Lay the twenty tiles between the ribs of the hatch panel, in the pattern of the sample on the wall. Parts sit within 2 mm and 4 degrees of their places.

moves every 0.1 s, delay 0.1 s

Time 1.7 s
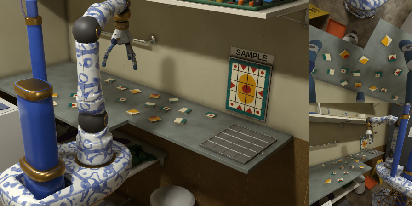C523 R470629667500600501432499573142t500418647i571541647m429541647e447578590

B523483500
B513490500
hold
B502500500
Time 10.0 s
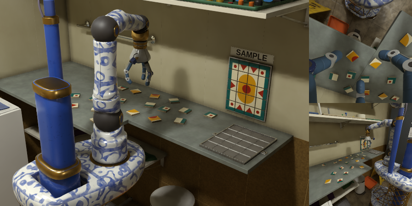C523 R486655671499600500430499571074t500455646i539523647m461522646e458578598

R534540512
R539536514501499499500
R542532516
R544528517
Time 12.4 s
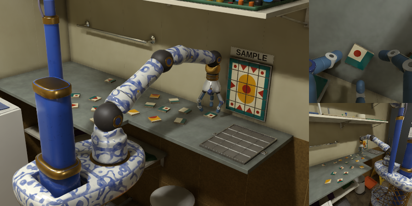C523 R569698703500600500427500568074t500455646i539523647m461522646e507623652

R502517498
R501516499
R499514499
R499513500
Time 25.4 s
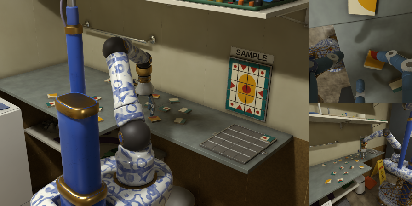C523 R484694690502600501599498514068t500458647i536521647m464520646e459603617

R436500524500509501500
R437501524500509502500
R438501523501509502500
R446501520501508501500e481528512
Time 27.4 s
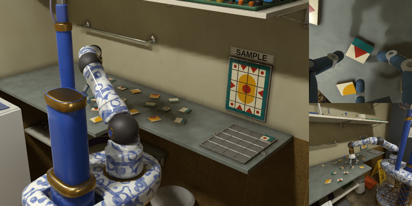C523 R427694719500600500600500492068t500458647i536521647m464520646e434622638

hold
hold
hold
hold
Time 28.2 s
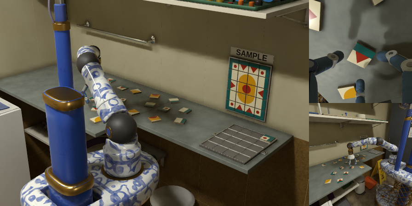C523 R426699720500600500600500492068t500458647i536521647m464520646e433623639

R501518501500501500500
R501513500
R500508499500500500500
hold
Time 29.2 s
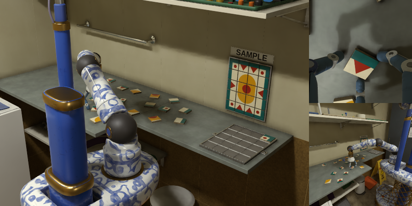C523 R426704720500600501600500491062t500460647i533520646m467519646e432626640

Rt500512500i500499500m500501500
Rt500501500i498499500m502500500
Rt500502498i493497498m507497498
R501503499t500504497i488493496m512493496
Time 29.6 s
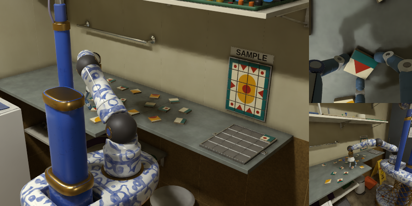C523 R426704720500600501600500491053t500469647i532518647m468518647e432626640

hold
Ri489496497m511496497
Rt500505499
Rm510496498
Ri489496498
R500501500
R500496500
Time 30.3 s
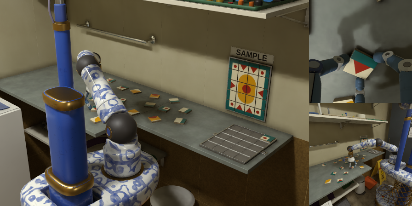C523 R426705720500600500600500491051t500469646i531517646m470516646e432626640

R501490499
R507483497500501500500
R514479494
R526479490500503500500i488497497m511496497
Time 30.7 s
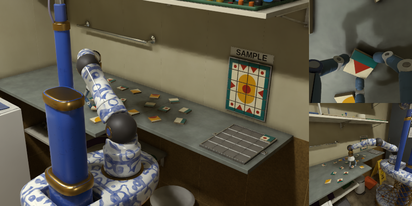C523 R428700719500600500600500491051t500469646i531517646m469516646e434622639

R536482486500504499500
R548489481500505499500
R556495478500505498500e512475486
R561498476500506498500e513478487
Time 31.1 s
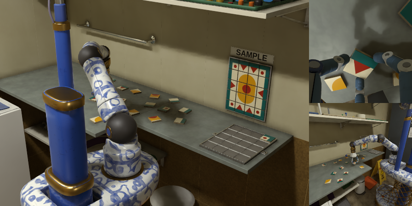C523 R445694713501600501599499485051t500469646i530517646m469516646e438611633

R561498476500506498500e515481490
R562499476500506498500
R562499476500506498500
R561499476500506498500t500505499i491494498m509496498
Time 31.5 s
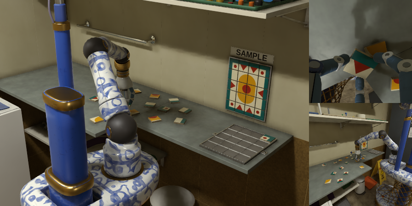C523 R470694703503600502597498476040t500472645i524515645m476514645e446603629

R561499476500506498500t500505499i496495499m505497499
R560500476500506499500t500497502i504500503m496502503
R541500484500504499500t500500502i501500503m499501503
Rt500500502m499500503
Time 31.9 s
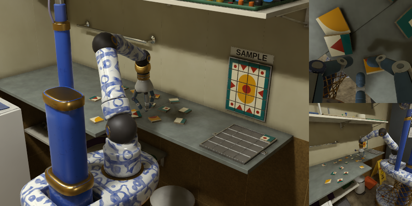C523 R495694694504600502595497468033t500474645i520512645m479512645e455599628

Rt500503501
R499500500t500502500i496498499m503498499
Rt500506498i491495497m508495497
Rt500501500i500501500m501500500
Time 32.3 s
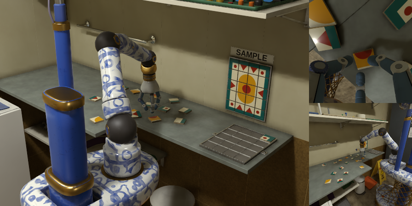C523 R497694693505600502595496468029t500476646i519511646m481511646e455599628

Rt500499501i503502501m498501501
R499500500500502500500t500491501i510506501m491505501
R497500501501505501500t500487501i513507501m487507501
R494500502502509502500t500484500i515508500m485509500
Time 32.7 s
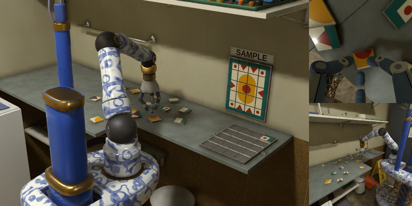C523 R496694693505600502594496466035t500474647i522513646m479512646e455599628

R491500503503514503500t500487500i513507500m487508500
R487500503504519504500m492505500
R484500504504523506500
R483500505504526507500
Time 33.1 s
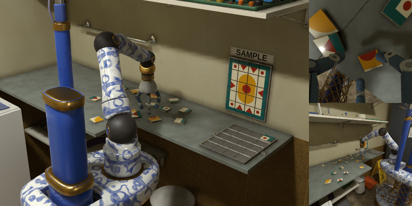C523 R492694695501600506584502446066t500459647i536521647m465521647e453599627

R483500505504527507500
R482500505504527507500
R482500505503526508500
R484500505503524508500
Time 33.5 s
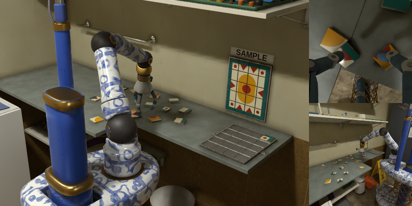C523 R484694697494599512557513419068t500458647i537521646m464521647e450598626

R487500504502520507500
R491500503501515505500
R494500502500509504500
R496500501500505502500
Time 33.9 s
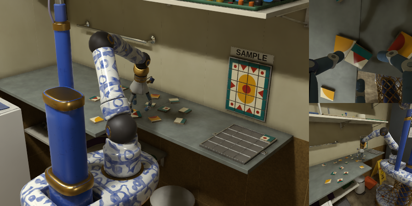C523 R479694699489598516532519407068t500458647i537521646m464521647e449598625

hold
hold
hold
R500509501501500500500
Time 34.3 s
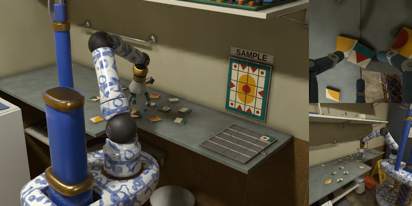C523 R478694699488598517529519406068t500458647i537521646m464521647e449598625

R499517503e497507508
R499519504e496509509
R499516503e497508508
R499512501
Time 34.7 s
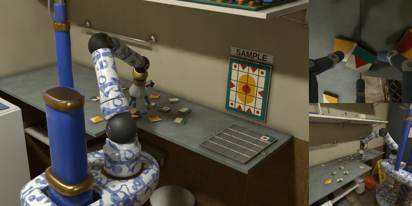C523 R478700700488598517529520406068t500458647i537521646m464521647e448601628

R499509501
R499505501
hold
hold
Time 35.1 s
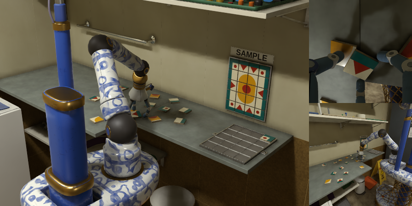C523 R478703700488598517529520406067t500458647i536521646m464521647e447602629

Rt500503500i498499501m502498500
Rt500509500i493496501m507496500
Rt500512500i490494501m510494500
Rt500513500m511494500
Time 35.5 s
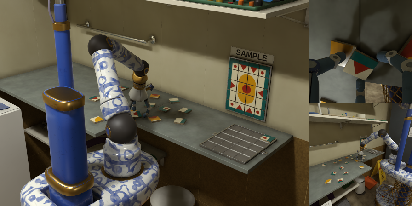C523 R478703700489598517529520406056t500466647i533519647m469518647e447602629

Ri499500500m505497500
Rt500502498i496498498m505498498
Rt500504497i491495497m509495496
Rt500505497i488493497m510494496
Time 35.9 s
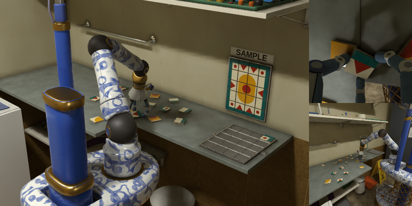C523 R478703701488598517529520406052t500469646i533518646m470517647e447602629

Ri489494498m510495497
Ri489495498
Rm510497497
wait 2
R499496500
R499491500500499500500
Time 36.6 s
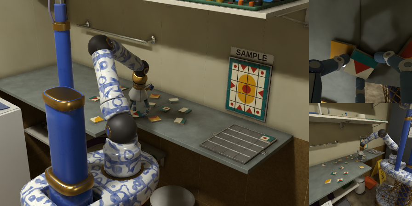C523 R478703701488598517529520406051t500470646i532518646m471516646e447602629

R500485500499497499500
R500482500498494497500
R500482501496489495500
R500485501493485493500
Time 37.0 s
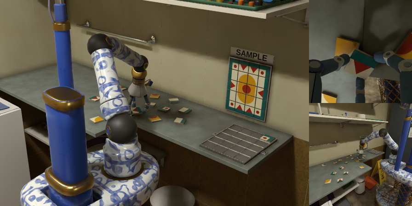C523 R477696700491599514538516409051t500470646i532518646m471516646e447601627

R500491501492484493500
R500496501492485493500
R500499501494488495500i488496497
R499500501496492497500
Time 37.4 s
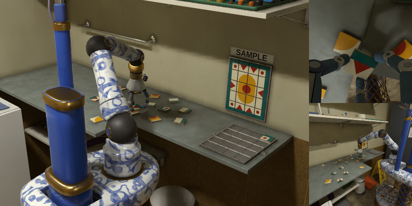C523 R478694701499600502557503418051t500470646i532518646m471516646e445604630

hold
R500500500499499499500
hold
hold
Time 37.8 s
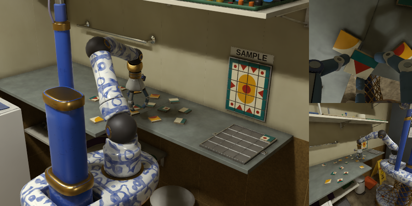C523 R478694701500600500560500420051t500470646i532518646m470516646e445605631

R500499499 B501501500
Rm511497497 B505507500
B512519500
B520532500
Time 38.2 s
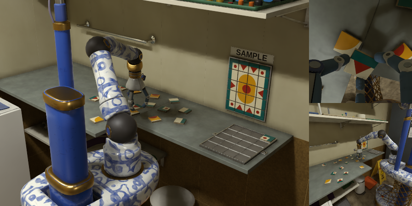C523 R477694704500600501560500420051t500470646i532518646m470517646e444604635

B526542500
B530547500
B530547500
B528543500
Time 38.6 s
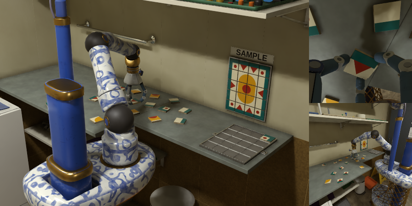C523 R473694726500600500560500420051t500470646i532518646m470517646e440605656

B522535500
B515523500
hold
hold
